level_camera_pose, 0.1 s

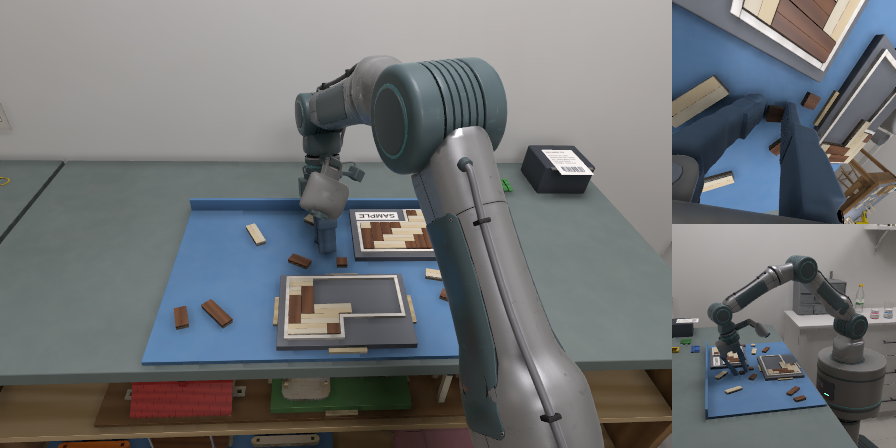R 4 570 666, 8 94 -33, 21 -34 -92, 25. Base. Camera 597, 2 61 79, 100 -4 0
R501643417508594467521466408025 B500500500

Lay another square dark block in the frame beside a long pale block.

R501643417508594467521466408020
